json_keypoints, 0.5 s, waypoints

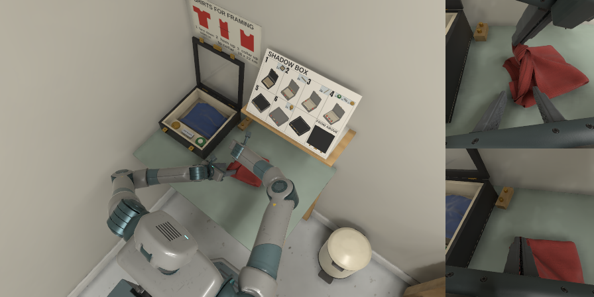R 716 236 87, 47 28 -84, 11 -96 -25, 3. L 593 252 34, 66 -16 -74, -7 -99 15, 62. Base. Camera 61 -284 1565, 35 36 -87, 61 -79 -9
{"right": {"points": [659.8, 202.9, 187.2, 715.1, 247.2, 89.6, 717.7, 225.2, 83.8]}, "left": {"points": [514.7, 270.7, 122.9, 590.6, 211.7, 40.2, 596.1, 292.3, 28.2]}, "base": [0.0, 0.0, 0.000]}

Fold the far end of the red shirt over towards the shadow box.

{"right": {"points": [659.8, 202.8, 187.1, 715.1, 245.8, 89.1, 717.4, 226.4, 84.0]}, "left": {"points": [513.4, 269.9, 120.1, 590.6, 220.9, 36.4, 594.8, 281.7, 27.4]}, "base": [0.0, -0.1, 0.000]}
